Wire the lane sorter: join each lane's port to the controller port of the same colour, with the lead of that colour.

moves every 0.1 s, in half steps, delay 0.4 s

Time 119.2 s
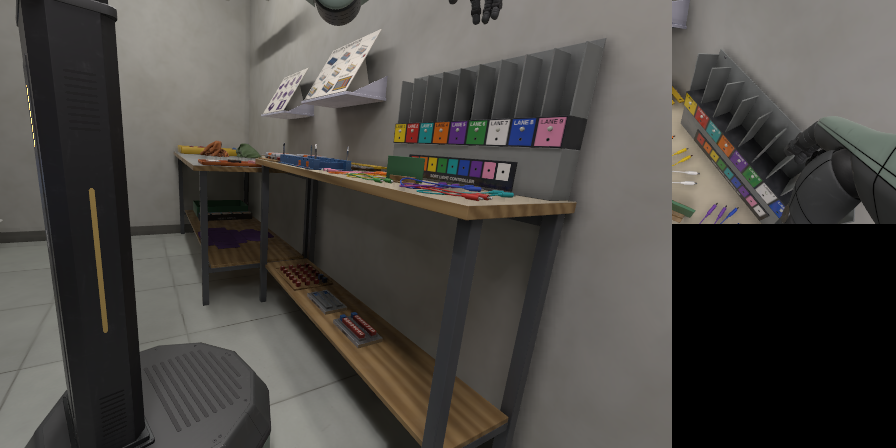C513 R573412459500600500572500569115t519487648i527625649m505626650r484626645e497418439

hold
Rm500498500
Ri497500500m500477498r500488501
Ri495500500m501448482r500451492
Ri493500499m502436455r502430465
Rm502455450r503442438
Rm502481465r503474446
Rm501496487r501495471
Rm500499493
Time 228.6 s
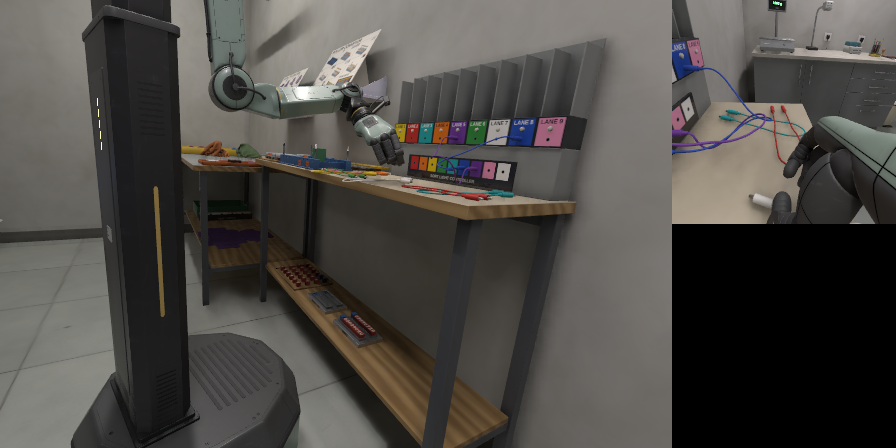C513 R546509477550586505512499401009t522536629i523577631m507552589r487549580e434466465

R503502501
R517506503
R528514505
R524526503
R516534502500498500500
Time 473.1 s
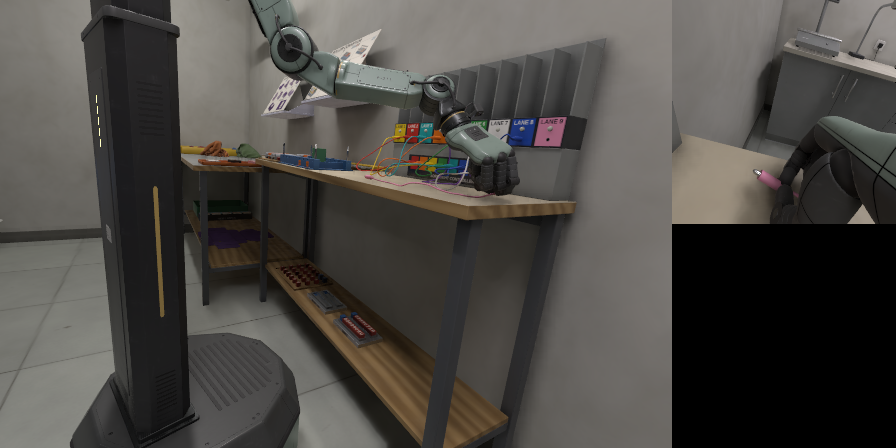C513 R590517421530595510532500405000t522545629i525563631m508553577r487551568e476444456

hold
hold
Rt500503499i500497498
Rt500501500i500499500
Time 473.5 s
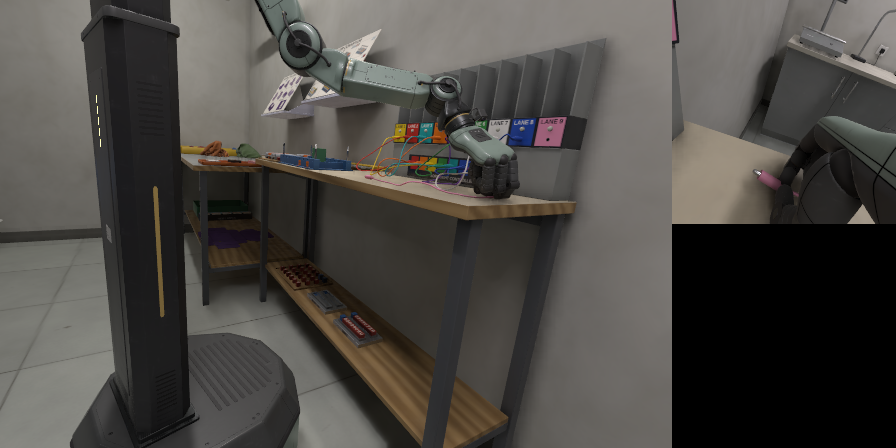C513 R590518422524597509533500406000t522545629i525563631m508553577r487551568e480442456

R500502500t500499500i500501500
hold
Rt500499500i500502500
Rt500498500
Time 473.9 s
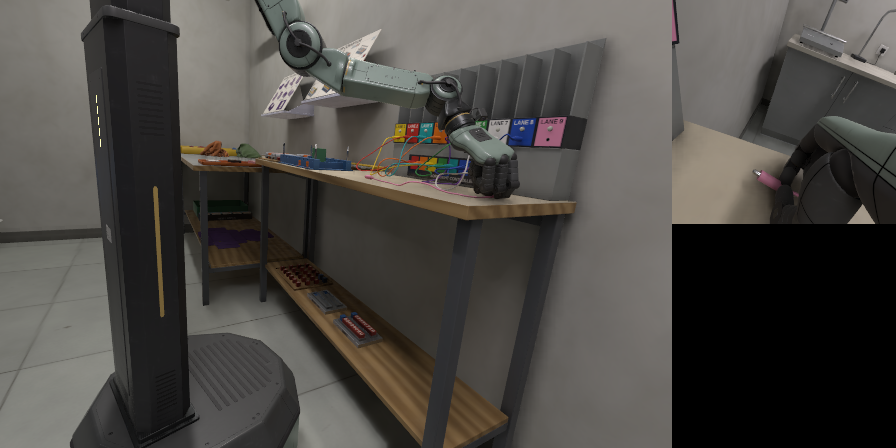C513 R590518422524597509533500406000t521545629i525563631m508553577r487551568e480442456

Rt500495500i499505500
Rt501493499i499509499m500499505r500498505
Rt501491500i499511499m500499508r500499506
Rt500495500m500499509r500499507
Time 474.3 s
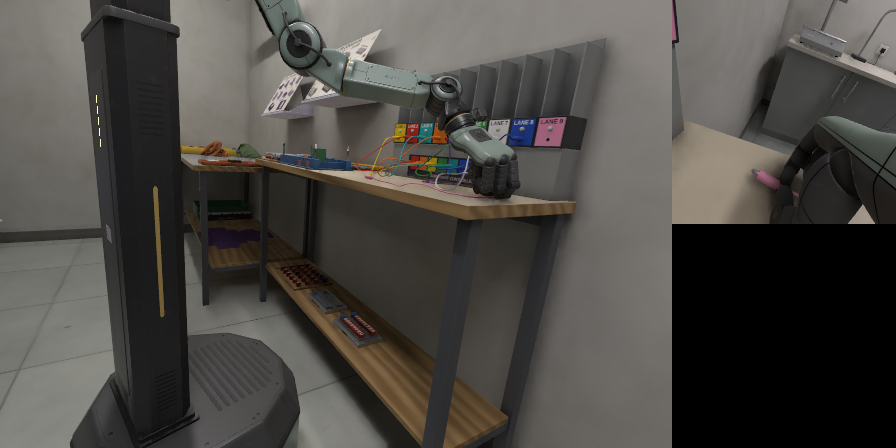C513 R590518422524597509533500406000t521543629i525565632m508553577r487551568e480442456

Rt500498500m499500507r500499506
Rt500501500r500499505
hold
Rm500500501
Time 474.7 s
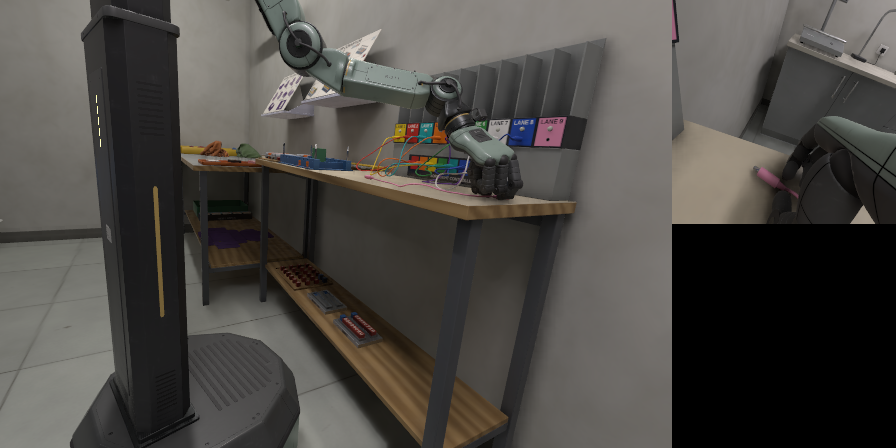C513 R590519422524597509533500406011t522534629i524576631m508552585r487550574e480442456

R498492501501500497500
R494474502502500492500
R483460504505496487500
R468460514507488486500
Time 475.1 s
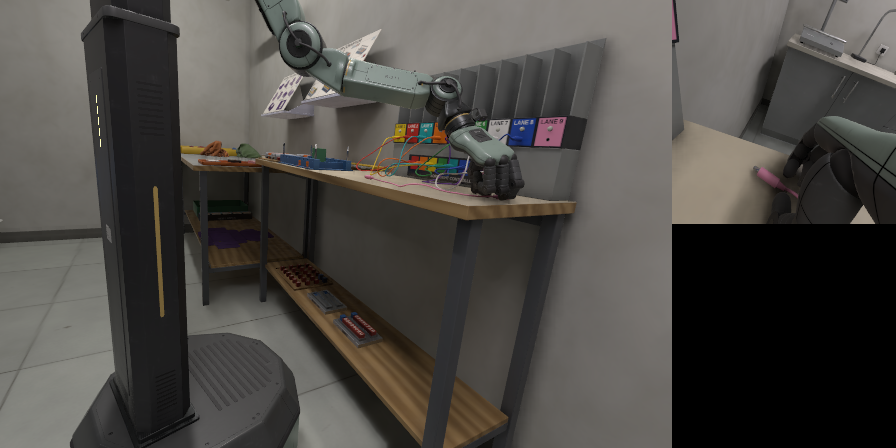C513 R590519422524597509533500406011t522535629i524577631m508552589r487549579e480442456

R456464525507480488500
R446468534507472488500
R439472541507466488500
R435474544508466490500
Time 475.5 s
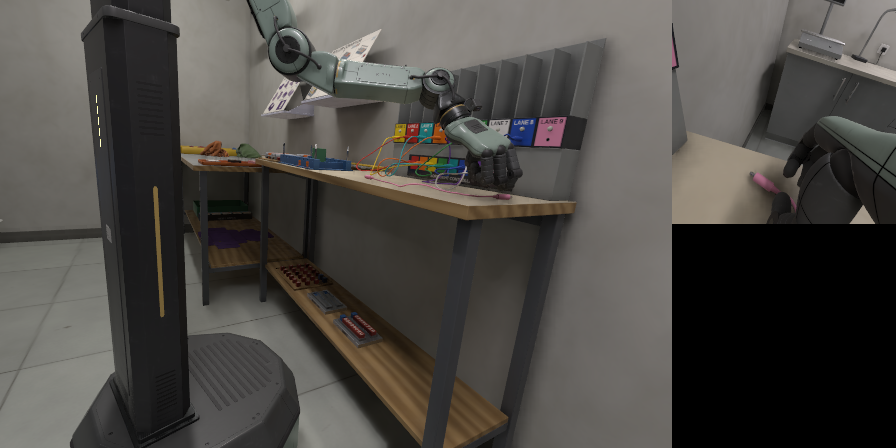C513 R587511424532594513537501407010t522535629i524577631m508552589r487549579e469448456

R436474545508466490500
R440478547508466490500
R444482550508466490500
R454490546506464494500
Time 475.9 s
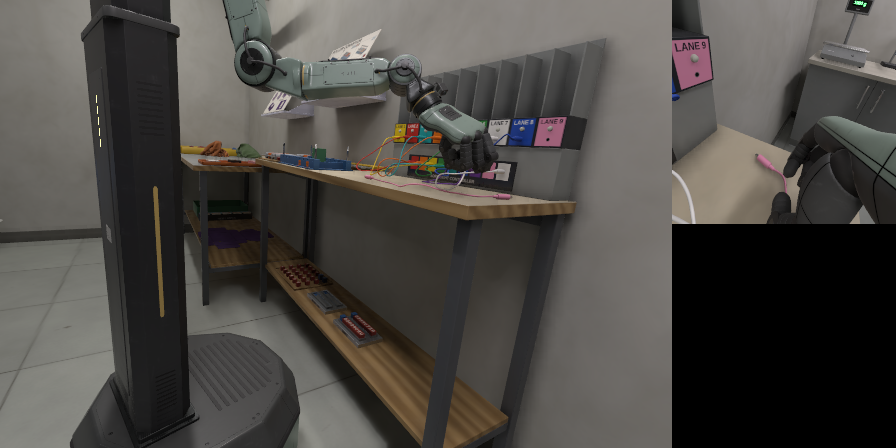C513 R576505432535591524555501416010t522535629i524577631m508552589r487549579e454453458

R464496539502462499500
R469500540501464502500
R472500541503464501500
R471502543502462499500
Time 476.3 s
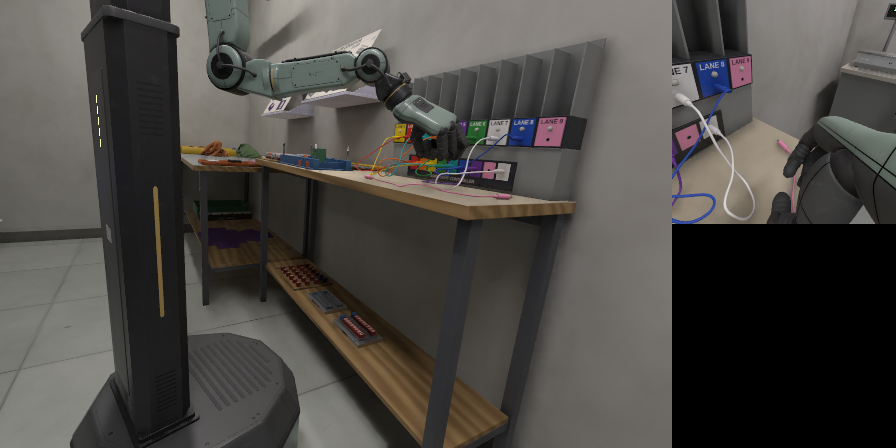C513 R562500444532587538576500436010t522535629i524577631m508552589r487549579e435456461

R471502543500462500500
R471504543501464502500
R474504544503464501500
R474504544502464499500
